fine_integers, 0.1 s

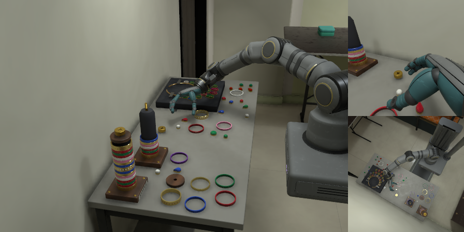R 550 -208 65, 0 75 -67, 99 9 10, 68, tips 13 -1 105, 17 79 105, 4 79 105. Base. Camera 262 980 709, 23 -85 -48, -97 -24 -4
55011,-20787,6484,-16228,-18532,-8313,6798,1298,-117,10465,1732,7944,10502,351,7937,10495,0,0,0

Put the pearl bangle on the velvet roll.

51984,-26552,5449,-17048,-17993,-8648,6836,1312,-32,10466,1727,7951,10498,349,7943,10490,12,-1,5
